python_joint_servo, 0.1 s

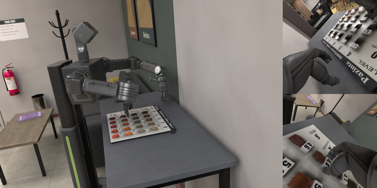R joints 85 22 -113 127 72 -37 -2, 255 57 18, 0 0 -100, -35 94 0, 27, tips 13 18 105, 19 58 106, 5 57 105, -9 36 47, -18 36 43. L joints 78 57 -89 102 107 -54 -44, 490 171 68, 0 0 -100, -18 98 0, 52, tips 12 -7 105, 20 -71 105, 5 -72 105, -8 -34 55, -18 -33 50. Torso joints 735. Base. Camera 604 -1287 602, -17 94 -31, 98 14 -11
right.servo_j([1.482, 0.386, -1.967, 2.222, 1.261, -0.639, -0.043])
right.gripper.move(0.027)
right.move_thumb(0.013, 0.018, 0.105)
right.move_index(0.019, 0.058, 0.106)
right.move_middle(0.005, 0.057, 0.105)
right.move_ring(-0.009, 0.036, 0.047)
right.move_little(-0.018, 0.036, 0.043)
left.servo_j([1.368, 0.993, -1.545, 1.773, 1.869, -0.944, -0.775])
left.gripper.move(0.052)
left.move_thumb(0.012, -0.007, 0.105)
left.move_index(0.020, -0.071, 0.105)
left.move_middle(0.005, -0.072, 0.105)
left.move_ring(-0.008, -0.034, 0.055)
left.move_little(-0.018, -0.033, 0.050)
torso.move(0.735)
base.move(0.000, 0.000, 0.000)

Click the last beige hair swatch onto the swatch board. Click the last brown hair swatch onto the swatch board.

right.servo_j([1.531, 0.418, -1.943, 2.262, 1.324, -0.653, -0.061])
right.gripper.move(0.034)
right.move_thumb(0.013, 0.013, 0.105)
right.move_index(0.019, 0.063, 0.106)
right.move_middle(0.005, 0.062, 0.105)
right.move_ring(-0.009, 0.035, 0.048)
right.move_little(-0.018, 0.035, 0.043)
left.servo_j([1.388, 1.111, -1.514, 1.854, 1.910, -1.000, -0.801])
left.gripper.move(0.053)
left.move_index(0.020, -0.072, 0.105)
left.move_middle(0.005, -0.071, 0.105)
left.move_little(-0.018, -0.033, 0.049)
